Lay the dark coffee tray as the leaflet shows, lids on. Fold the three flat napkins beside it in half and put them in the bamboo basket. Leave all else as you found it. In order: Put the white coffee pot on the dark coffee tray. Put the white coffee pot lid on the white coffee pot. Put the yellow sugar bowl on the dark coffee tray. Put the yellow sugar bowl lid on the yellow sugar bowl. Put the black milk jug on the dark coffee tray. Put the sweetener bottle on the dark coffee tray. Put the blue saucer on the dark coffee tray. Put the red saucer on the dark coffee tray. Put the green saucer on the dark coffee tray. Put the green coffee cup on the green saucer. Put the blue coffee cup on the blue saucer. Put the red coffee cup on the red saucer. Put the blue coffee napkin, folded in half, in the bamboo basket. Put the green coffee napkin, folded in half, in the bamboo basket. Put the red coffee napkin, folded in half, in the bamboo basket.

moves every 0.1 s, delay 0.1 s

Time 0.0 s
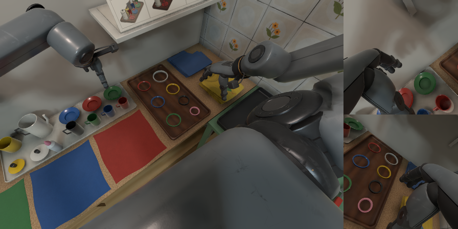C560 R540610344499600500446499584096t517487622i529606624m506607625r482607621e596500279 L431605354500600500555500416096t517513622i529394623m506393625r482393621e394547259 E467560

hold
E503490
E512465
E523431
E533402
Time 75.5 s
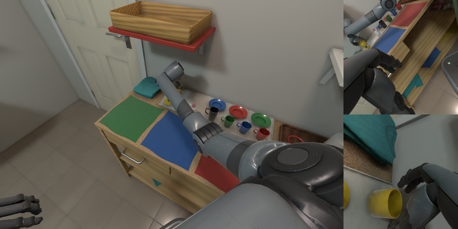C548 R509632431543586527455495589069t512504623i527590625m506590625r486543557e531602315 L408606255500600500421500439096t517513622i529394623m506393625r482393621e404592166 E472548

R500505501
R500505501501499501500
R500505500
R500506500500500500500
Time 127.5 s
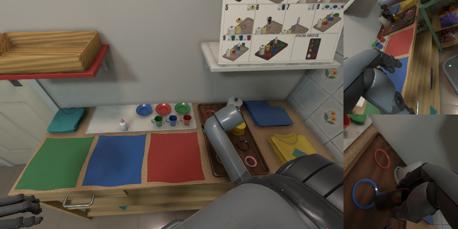C548 R569637354535593498522494597036t517528626i527582627m506580629r486542556e572621250 L408606255500600500421500439096t517513622i529394623m506393625r482393621e404591166 E472548

R534498478501516500500e508495483
R532499479501515499500e502497484
R527502483500512499500e506495487
R521505488500509499500e507494489
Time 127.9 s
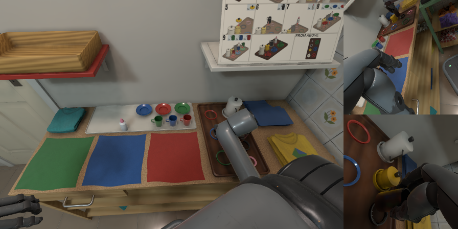C548 R582636346534594492541493591036t517528626i527582627m506580629r486542556e573619244 L408605255500600500421500439096t517513622i529394623m506393625r482393621e404591166 E472548

R514508493500505500500e508495493
R507510498e508495495
R503506500e506497498
R500502500500500499500
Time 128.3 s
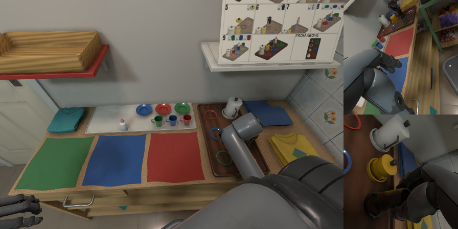C548 R587640344534594490546493588036t517528626i527582627m506580629r486542556e577616241 L408606255500600500421499439096t517513622i529394623m506393625r482393621e403591166 E472548

hold
hold
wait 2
R501499500
hold
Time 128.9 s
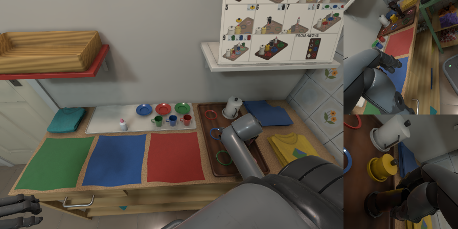C548 R587640344534593490546493588036t517528626i527582627m506580629r486542556e577616241 L408606255500600500421500439096t517513622i529394623m506393625r482393621e404591166 E472548

hold
hold
R500501501
R500502501499500500500
R500503501498500499500
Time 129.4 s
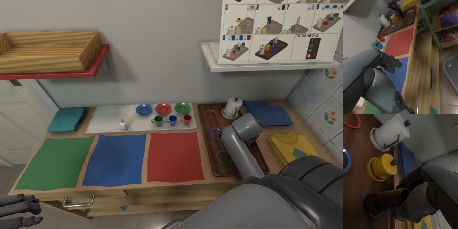C548 R587640344534593489546493588036t517528626i527582627m506580629r486542556e577617241 L408606255500600500421500439096t517513622i529394623m506393625r482393621e404591166 E472548

R500504501497500498500
R499505501497500498500
R499506501
R500506501499500499500
